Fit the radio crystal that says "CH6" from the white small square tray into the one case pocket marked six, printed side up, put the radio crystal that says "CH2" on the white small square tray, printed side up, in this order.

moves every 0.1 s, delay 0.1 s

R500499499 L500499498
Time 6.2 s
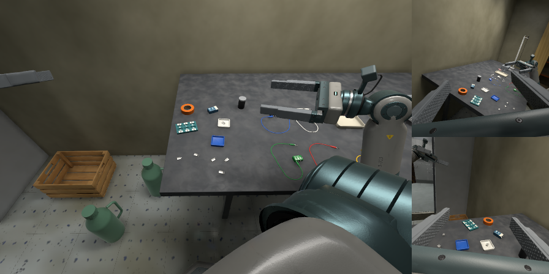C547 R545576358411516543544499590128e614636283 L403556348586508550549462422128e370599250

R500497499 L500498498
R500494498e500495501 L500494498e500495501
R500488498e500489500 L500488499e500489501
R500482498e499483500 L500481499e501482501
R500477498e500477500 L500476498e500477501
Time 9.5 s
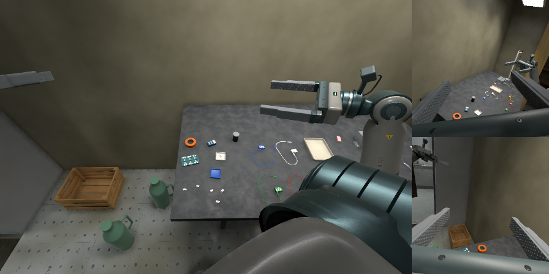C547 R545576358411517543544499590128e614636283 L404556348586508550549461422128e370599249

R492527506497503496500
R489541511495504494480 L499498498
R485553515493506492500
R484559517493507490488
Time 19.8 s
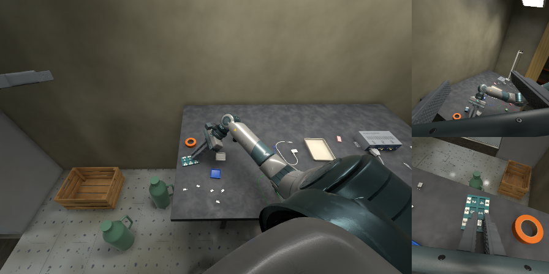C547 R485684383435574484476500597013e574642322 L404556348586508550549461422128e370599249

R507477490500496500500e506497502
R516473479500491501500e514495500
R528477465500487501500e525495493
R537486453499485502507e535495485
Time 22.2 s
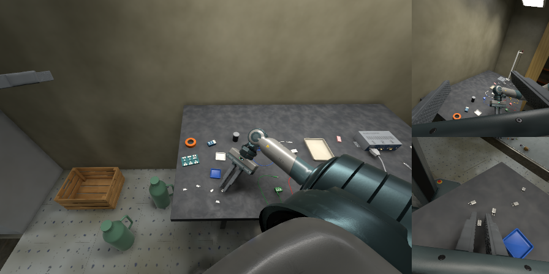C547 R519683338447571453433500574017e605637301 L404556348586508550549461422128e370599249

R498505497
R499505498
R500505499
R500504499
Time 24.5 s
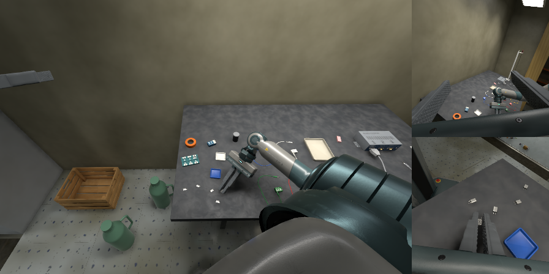C547 R518686338447571453434500575010e605638300 L404556348586508550549461422128e370599249

hold
R500494499
R500488499501501500500
R499479503501506500500
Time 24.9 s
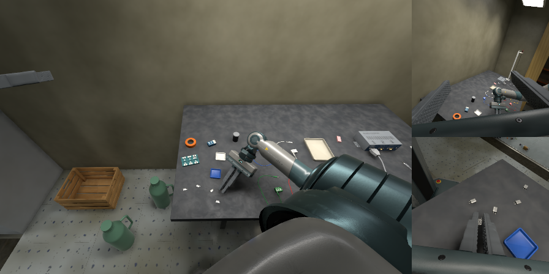C547 R518685338447571453434500575010e605637301 L404556348586508550549461422128e370599249

R498474509500512500500
R498475522500518500500
R499480534500521500500e499501498
R499488543500523500500
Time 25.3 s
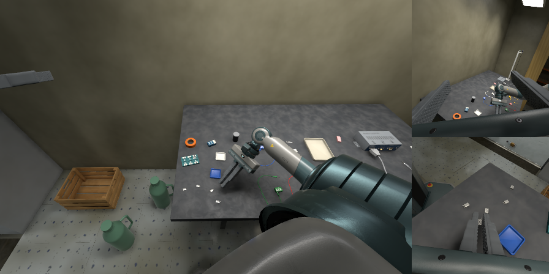C547 R518677344439571464449500586010e608636299 L404556348586508550549461422128e370599249

R499494547500524500500
R500498548500524500500
R500499549501524500500
R501499549501524500500e488508502
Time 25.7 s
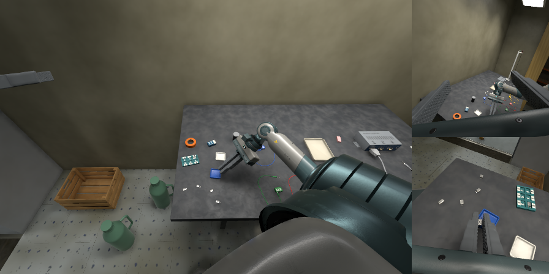C547 R518676361432571482475500597010e605638299 L404556348586508550549461422128e370599249

R501499548501524500500e486509502
R501501548500524500500e484510503
R501503547501523500500
R501508539501521500500
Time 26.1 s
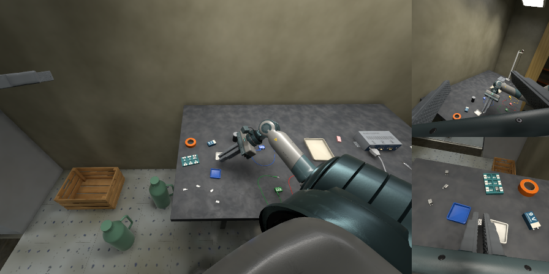C547 R518676378429571502503501600010e601641300 L404556348586508550549461422128e370599249

R501513529501518500500
R501514516501512500500
R501513507
R500508501
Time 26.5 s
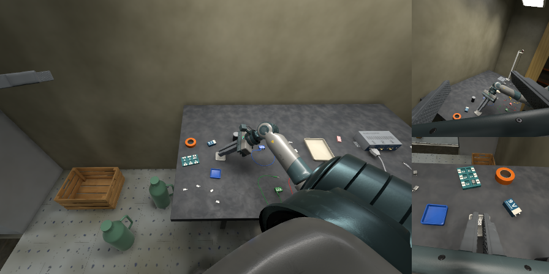C547 R519681386430570513519500598010e597643299 L404556348586508550549461422128e370599249

R500504499500501499500
R500500499
hold
hold
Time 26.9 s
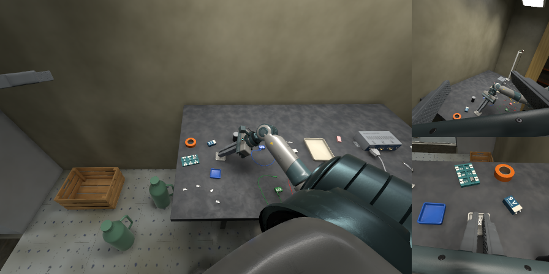C547 R519682386431571514520500598010e597644298 L404556348586508550549461422128e370599249

hold
R500500499
R500502499
R500503499
R500504499
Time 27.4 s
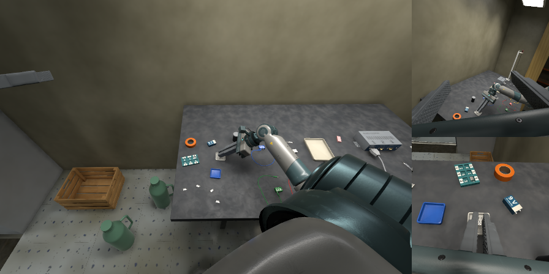C547 R519683386431571514520500598010e597644298 L404556348586508550549461422128e370599249

R500504499
R500504498
hold
R500502498
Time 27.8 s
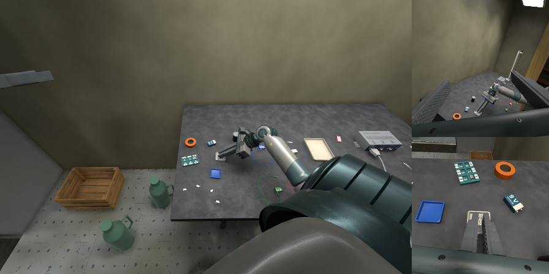C547 R519685386431571514520500598010e597644298 L404556348586508550549461422128e370599249

hold
hold
hold
R500499499501500500505
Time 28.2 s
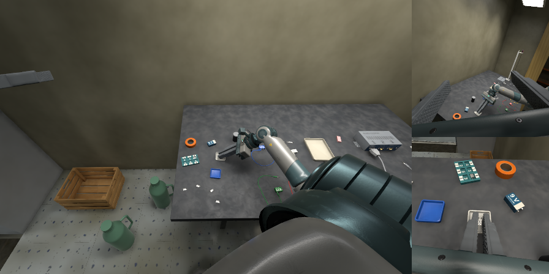C547 R519685386431571514520500598010e596644298 L404556348586508550549461422128e370599249

hold
hold
R500499499500500500500
R500498499
R500494499
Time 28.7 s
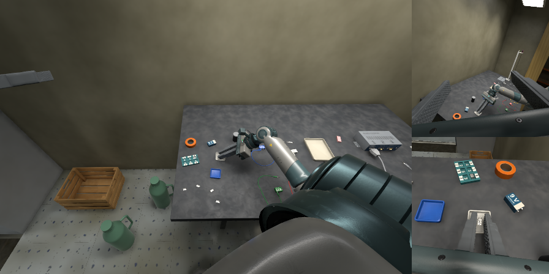C547 R519685386431571514520500598015e597644298 L404556348586508550549461422128e370599249

R500488499
R502477499e502497504
R505466498500500501500
R515457496500500502500
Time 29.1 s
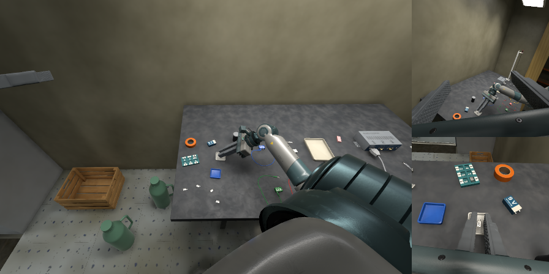C547 R519679386431571514520500598015e598643298 L404556348586508550549461422128e370599249

R524453494500500502540
R531455493501500502540
R532460492501499502540e522486497
R526470493500499502540
